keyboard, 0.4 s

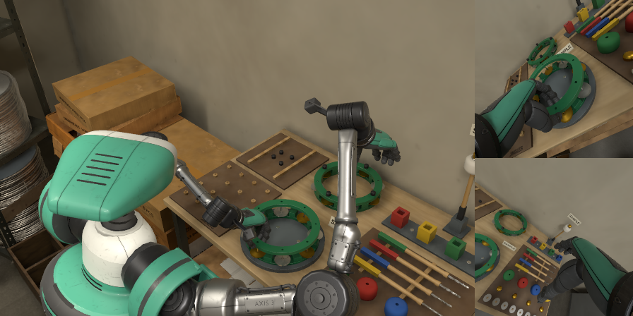R 240 690 856, 0 100 0, 73 0 68, 96, tips 15 -12 123, 21 106 124, 4 106 125, -13 107 122, -28 104 102. L -9 1038 980, 5 100 5, -74 7 -67, 19, tips 16 -31 123, 24 -64 125, 7 -65 125, -10 -43 56, -22 -42 51. Base. Camera 1107, -4 60 80, 100 6 0

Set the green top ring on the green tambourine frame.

L> f10 x15 middle 0 1 -1
